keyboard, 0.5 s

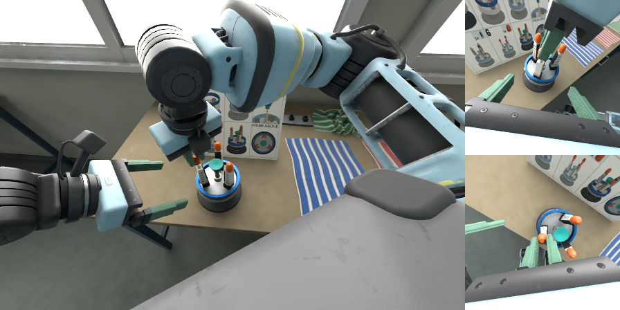R -85 276 224, -8 98 15, 77 -3 64, 17. L -139 294 167, 61 62 50, 63 1 -78, 108. Base. Head -25 50. Camera 1283, 0 77 64, 100 0 0

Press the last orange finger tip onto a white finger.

R> d2 f6 x6
